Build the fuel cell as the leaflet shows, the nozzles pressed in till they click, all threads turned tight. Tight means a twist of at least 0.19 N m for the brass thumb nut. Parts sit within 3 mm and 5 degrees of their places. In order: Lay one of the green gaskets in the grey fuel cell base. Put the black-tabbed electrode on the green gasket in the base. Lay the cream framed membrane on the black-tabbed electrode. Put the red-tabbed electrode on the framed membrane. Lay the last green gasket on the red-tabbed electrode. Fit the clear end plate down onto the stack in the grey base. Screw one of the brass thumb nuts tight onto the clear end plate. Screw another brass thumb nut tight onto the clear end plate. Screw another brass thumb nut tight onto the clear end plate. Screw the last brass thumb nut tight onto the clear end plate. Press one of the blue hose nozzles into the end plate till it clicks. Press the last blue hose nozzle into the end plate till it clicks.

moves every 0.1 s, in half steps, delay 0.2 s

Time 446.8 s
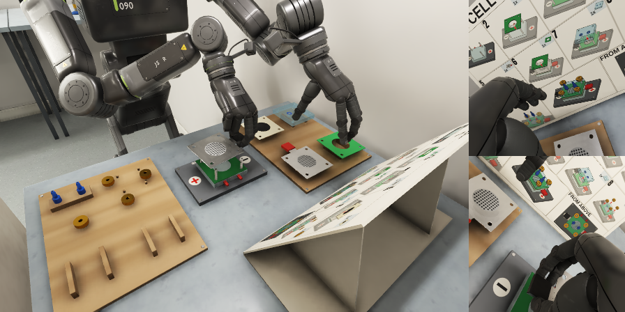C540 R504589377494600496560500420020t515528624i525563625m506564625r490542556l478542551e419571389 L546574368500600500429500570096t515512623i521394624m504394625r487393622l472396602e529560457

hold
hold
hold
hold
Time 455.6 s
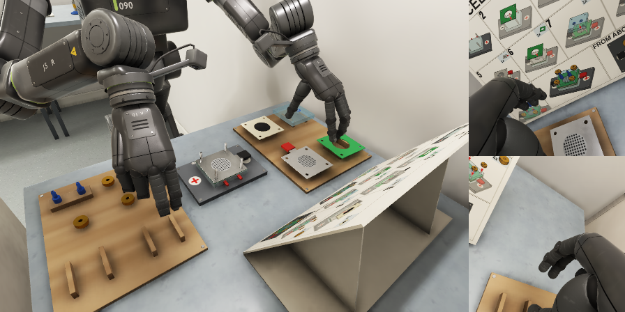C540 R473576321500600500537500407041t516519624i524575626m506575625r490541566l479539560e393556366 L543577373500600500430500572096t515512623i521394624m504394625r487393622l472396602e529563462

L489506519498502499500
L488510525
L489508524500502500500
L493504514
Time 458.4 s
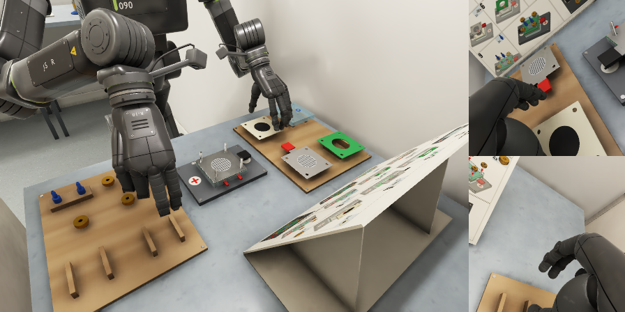C540 R473576321500600500537500407041t516519624i524575626m506575625r490541566l479539560e393556366 L522597412501600496443504582096t515512623i521394624m504394625r487393622l472396602e509590502

hold
hold
L502516501
L506532502500502500500
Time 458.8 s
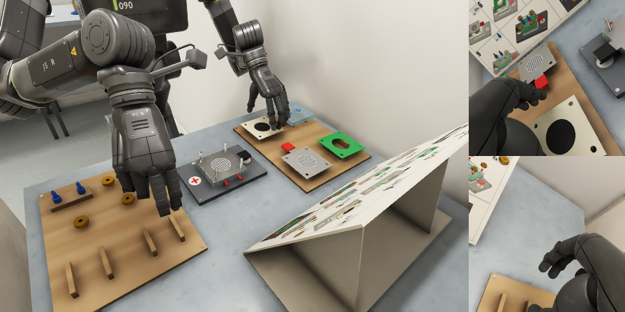C540 R473576321500600500537500407041t516519624i524575626m506575625r490541566l479539560e393556366 L521597413501600496444504583096t515512623i521394624m504394625r487393622l472396602e508590504

L504538501
L503532499
L500518500
hold
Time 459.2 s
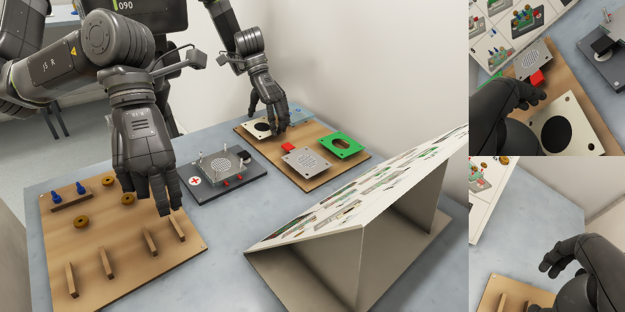C540 R473576321500600500537500407041t516519624i524575626m506575625r490541566l479539560e393556366 L522603413501600496445504583096t515512623i521394624m504394625r487393622l472396602e507590506

hold
hold
Lt500496501i500505501m500505500r500505500l500503502
hold
Lt500496501i500505501m500505500r500505500l500503502
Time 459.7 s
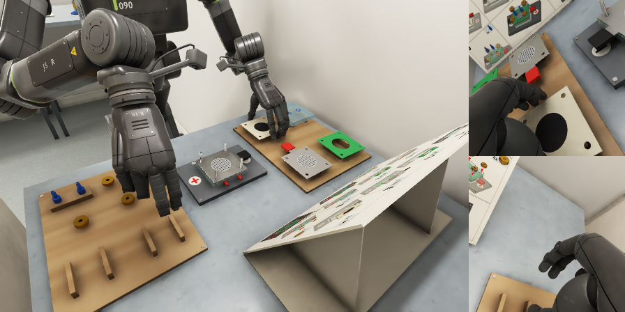C540 R473576321500600500537500407041t516519624i524575626m506575625r490541566l479539560e393556366 L522605413501600496445504583096t515512623i521395624m504394625r487393622l472396602e507590508

Lt500494500i500505500m500505500r500505500l500504502
Lt500494500i500505500m500505500r500505500
Lt499500500i500499500m500505500r500505500l500503501
Lt500497501i500501500m500501500r500506500l500503501
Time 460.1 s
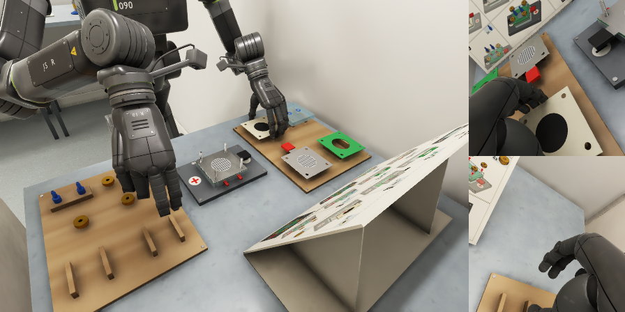C540 R473576321500600500537500407041t516519624i524575626m506575625r490541566l479539560e393556366 L522605413501600496445504583090t515506624i521402625m504401625r488401622l472401605e507590508

Lt500490502i500504501r500501500l500504502
Lt500483502i500508501m500501500r500501500
Lt500482502i500508501m500503500
Lr500503501
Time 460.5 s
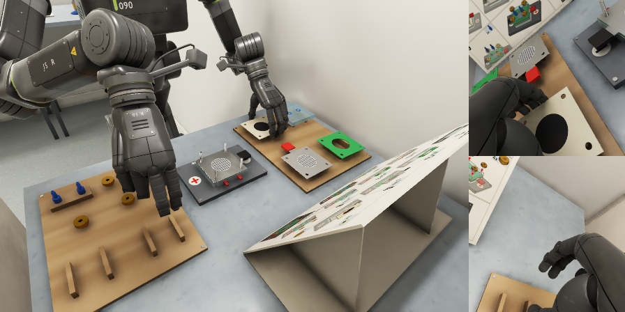C540 R473576321500600500537500407041t516519624i524575626m506575625r490541566l479539560e393556366 L522605413501600496445504583089t516506624i521402625m504402625r487402621l472405607e507590508

Lt499486501m500504500
hold
Lr501503500
hold
